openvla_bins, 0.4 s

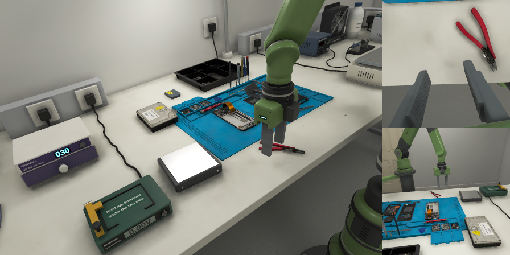R 198 48 610, 11 83 54, 69 -45 56, 49. Camera 446, -11 -83 -54

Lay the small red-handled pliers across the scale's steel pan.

166 110 149 123 86 101 136
